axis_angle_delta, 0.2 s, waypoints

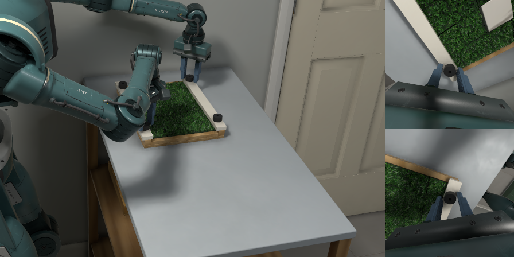R 399 119 58, -1 1 -100, -77 -63 0, 35. L 585 394 55, -1 -1 -100, -80 60 1, 35. Base. Camera 154 -1395 1001, 21 82 -53, 98 -20 7

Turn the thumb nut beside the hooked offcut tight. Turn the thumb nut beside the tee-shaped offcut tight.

right position: 0.0 -0.1 0.0; rotation: 0.00 0.00 1.00 28.4
left position: 0.0 0.1 0.0; rotation: 0.02 0.01 1.00 28.4
base: 0.0 0.0 0.0
